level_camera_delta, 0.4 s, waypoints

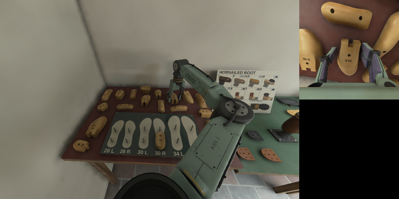R 180 482 573, 0 100 0, -98 0 -22, 69. Base. Camera 1352, 0 65 76, 100 0 0

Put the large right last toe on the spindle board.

R500508500500500500500 B500500500
